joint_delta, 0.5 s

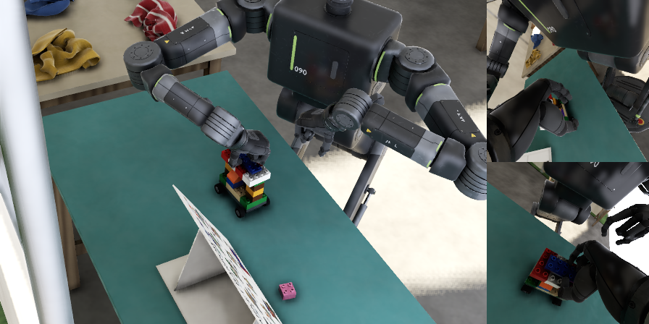R joints 79 28 -81 103 117 -91 -76, 308 -52 135, -7 -7 -100, -90 44 4, 17, tips 17 23 107, 18 65 108, 6 46 63, -10 43 56, -22 42 51. L joints 87 52 -77 141 110 -65 -29, 220 83 203, 0 0 -100, 41 91 0, 44, tips 15 -17 124, 23 -76 126, 7 -77 125, -10 -40 66, -21 -40 59. Torso joints 261. Base. Camera 1445 511 1341, -65 -33 -69, -52 85 8

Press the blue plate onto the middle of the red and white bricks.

R500498500499501499500501t500499500i500501500m500500500r500500500l500500500 Lt500500500m500500500r500500500l500500500 B500500500
